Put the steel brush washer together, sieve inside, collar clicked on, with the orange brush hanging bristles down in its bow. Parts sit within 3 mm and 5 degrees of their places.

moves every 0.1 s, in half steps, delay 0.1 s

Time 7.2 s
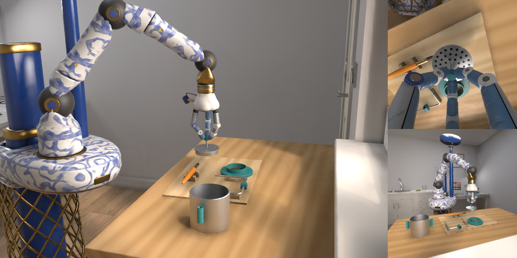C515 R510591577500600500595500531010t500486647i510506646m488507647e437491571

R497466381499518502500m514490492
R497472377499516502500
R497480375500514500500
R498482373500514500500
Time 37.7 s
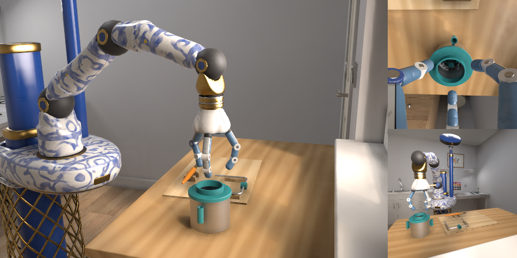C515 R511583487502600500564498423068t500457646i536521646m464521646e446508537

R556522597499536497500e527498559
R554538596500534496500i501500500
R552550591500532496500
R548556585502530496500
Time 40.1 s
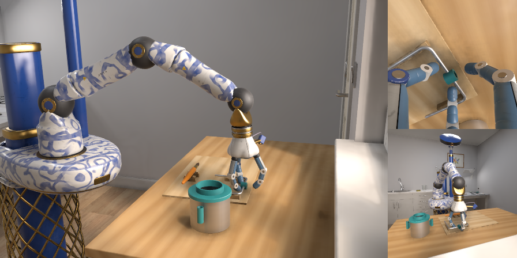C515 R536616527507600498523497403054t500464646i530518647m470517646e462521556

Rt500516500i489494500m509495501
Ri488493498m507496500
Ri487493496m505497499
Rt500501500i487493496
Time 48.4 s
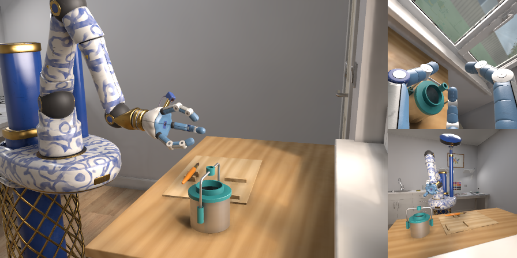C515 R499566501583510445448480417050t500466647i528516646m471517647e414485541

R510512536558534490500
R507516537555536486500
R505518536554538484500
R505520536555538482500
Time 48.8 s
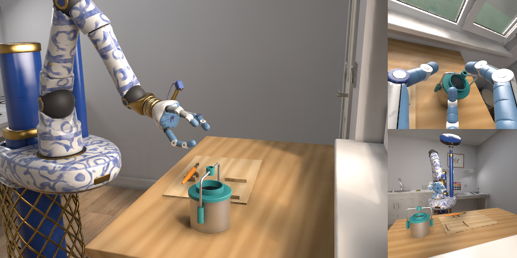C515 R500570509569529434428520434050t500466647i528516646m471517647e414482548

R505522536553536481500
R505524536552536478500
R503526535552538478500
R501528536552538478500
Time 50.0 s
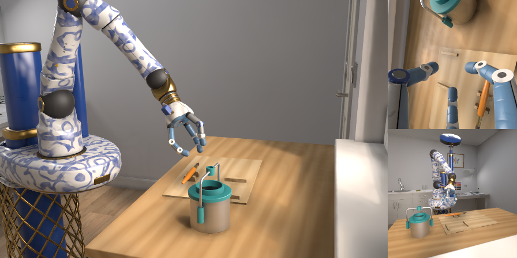C515 R499590534544579457450561562050t500466647i528516646m471517647e416483548

R486532538555534495500
R483534541555534500500
R480534542549532503500
R479528539534522503500
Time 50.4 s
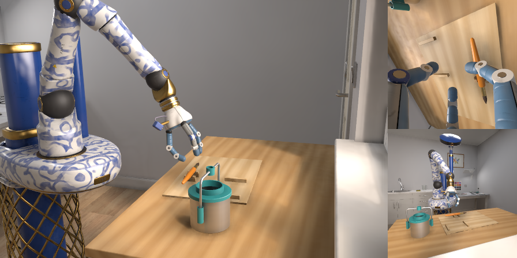C515 R496598543538591481474530592050t500466647i528516646m471517647e415484543

R477524534518510504500
R485514522507502503500
hold
hold
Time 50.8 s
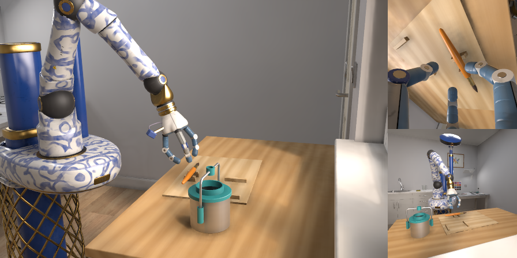C515 R492602550535593490481518596050t500466647i528516646m471517647e416485542

R498500499500500500500
hold
R500500500
Rt500510500i503502500m509495500
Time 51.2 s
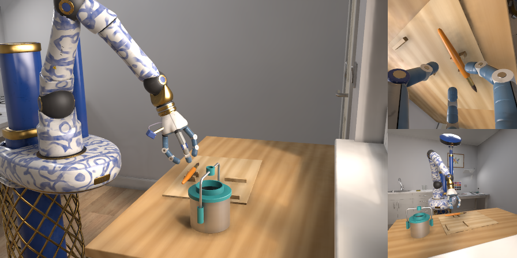C515 R492602550535593490481518596050t500466647i528516646m471517647e416485542

Rt500512502m507495502
Rt500512502m507495502
Rt500514500m508495501
Rt500511498m511494499
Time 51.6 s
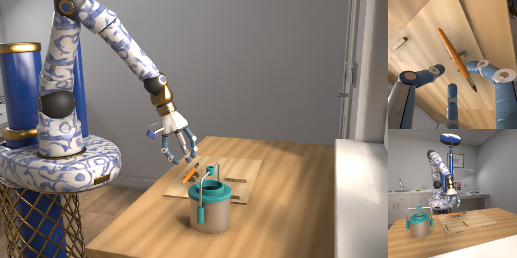C515 R492602550535593490481518596037t500480648i531517646m479512649e416485542

Rt500508498m511494498
hold
hold
hold
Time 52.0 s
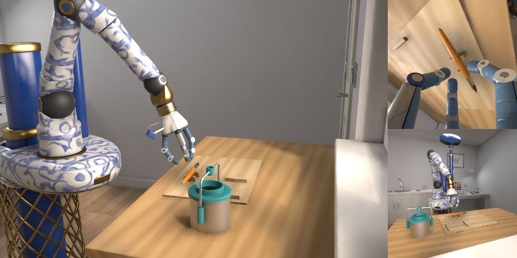C515 R492602550535593490480518596024t500488646i531517646m489506647e416485542

hold
R511520510
R522540519
R525546518e554526494
R519542511e546526495
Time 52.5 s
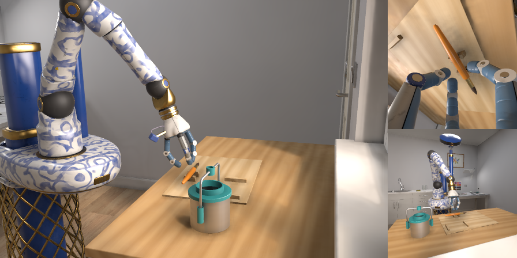C515 R496608552535593490480518596023t500488646i531517646m490506647e424489541

R509534504499500497500e534520498
R504524502e521512499
R500512500e511506501
hold
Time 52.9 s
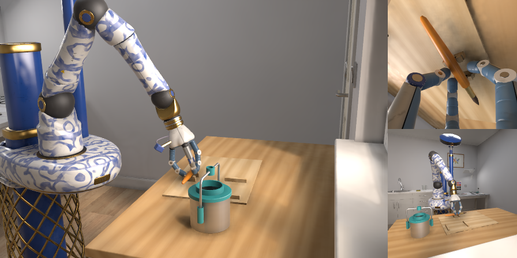C515 R498615553536593489481519596023t500488646i531517646m490506647e429492540

hold
R498498499
R498496499
Rt500501501
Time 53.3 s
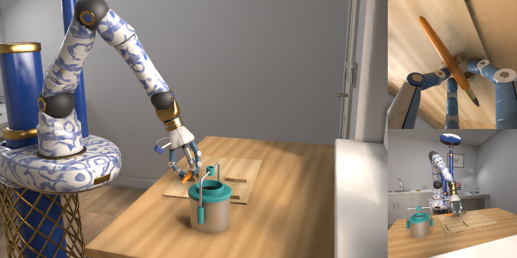C515 R497615553536593489481519596023t500488646i531517646m490506647e429492541

R500498500
hold
Rt500500499
Ri494497501
Ri495498501
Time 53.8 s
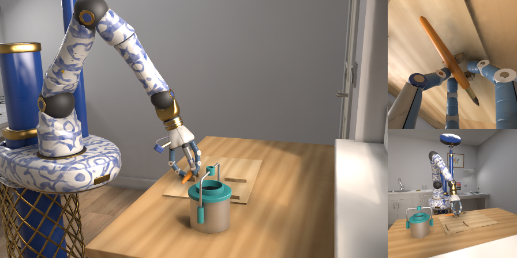C515 R497614553536593489481519596023t500489647i531517646m490506647e429492541

Ri495498501
Ri495498501
Ri496497501
Ri496497501
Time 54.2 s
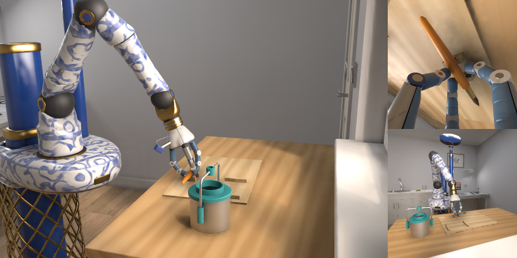C515 R497614553536593489481519596019t500488646i525515648m490506647e429492541

Ri495497500
Ri494497500
Ri494497499
Rt500500501i494497500
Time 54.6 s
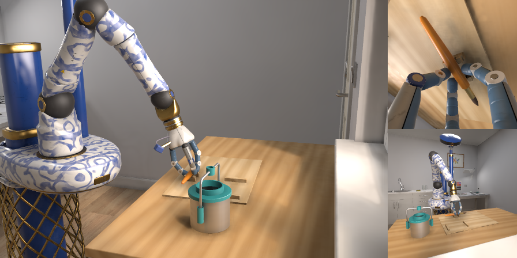C515 R497614553536593489481519596016t500488646i521512649m489506647e429492541

Ri493496499
Rm502501500
Rm503502500
Rt500501499m504503499
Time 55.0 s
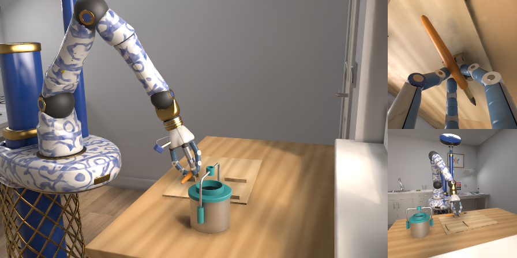C515 R497614553536593489481519596015t500488647i520512650m489505647e429492541

R500496500t500502498m505503498
R500494500
R500490500
R500486500
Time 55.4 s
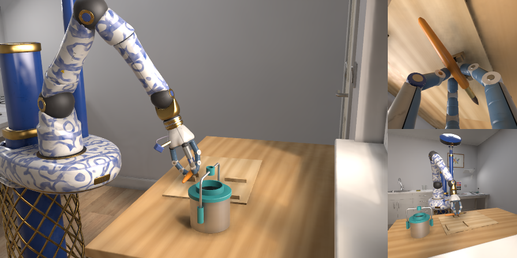C515 R497613553536593489481519596015t500489646i520512650m490507646e428491541

R500484500
R500486500
R500492500
R500496500
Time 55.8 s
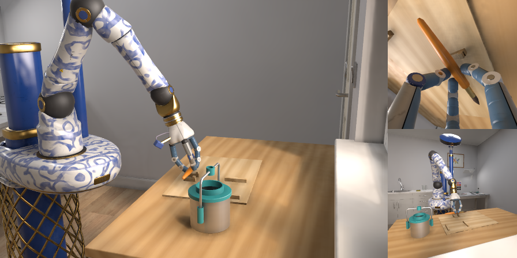C515 R497610553536593489481519596015t500489646i521512650m490507646e426490541

hold
hold
R507482494
R517460488498496499500
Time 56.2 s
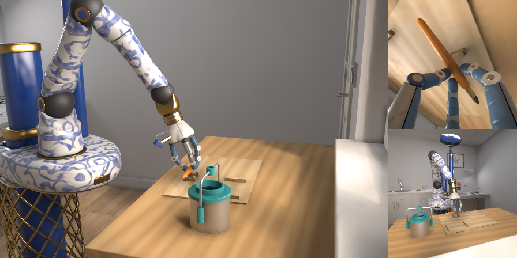C515 R498610553536593489481519596015t500489646i521512650m490507646e425489541

R531442473490488493500
R544432459485480486500
R546430453476472480500
R540434448467468476500
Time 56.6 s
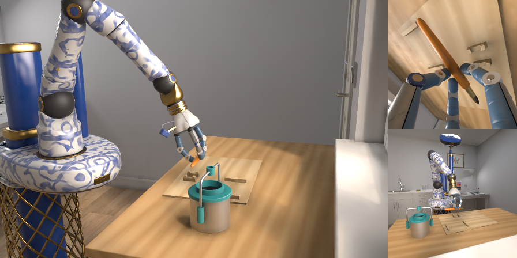C515 R505596546544589486472529592015t500489646i521512650m490507646e418486542

R536436448463466476500
R531438448460468477500
R527440444457470478500
R523442442456470477500e475496488
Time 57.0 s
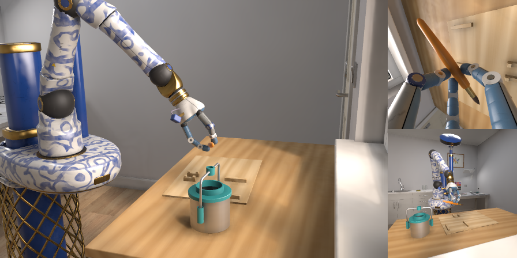C515 R513582534563574476458558570015t500489646i521512650m491507646e413482548

R519444441455472479500e475502468
R519446441452476480500
R516448443450478479500
R512454442450478479500
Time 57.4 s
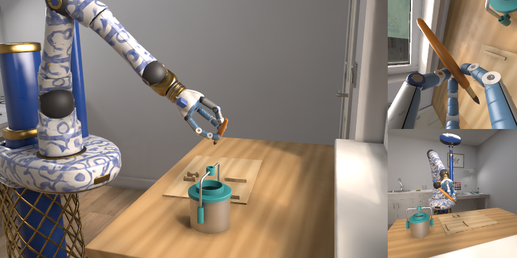C515 R518570521578553467458583535015t500489646i521512650m491507646e408482542

R507458439450482480500
R504462440447486481500
R501466443445488481500
R496472443447490481500
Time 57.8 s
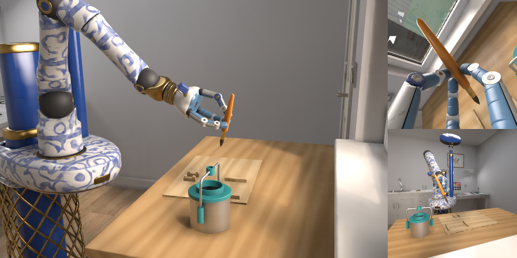C515 R520560507588529462467594494015t500489646i521512650m491507646e406486533

R490476438448494484500
R481480433450498485500
R465494428469498490500
R451506426489500495500
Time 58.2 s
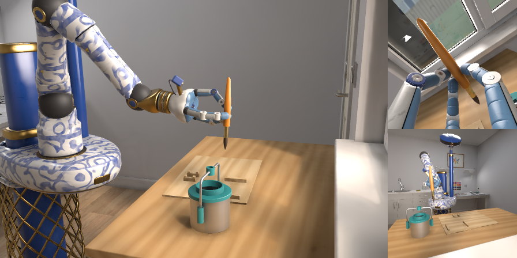C515 R516554493591505459477588459015t500489646i521512650m491507646e404491524

R451514444497500496500
R464518468
R482512487
R493504497
